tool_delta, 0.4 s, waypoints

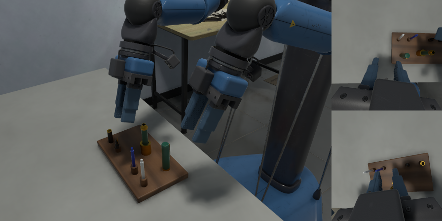R -98 331 501, -21 89 -40, -53 23 81, 26. L 46 313 419, -39 90 -18, -40 1 92, 36. Base. Camera 473, -2 54 84, 100 3 0

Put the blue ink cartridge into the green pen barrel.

R484468527498499441500 L499501501499501497500 B500500500
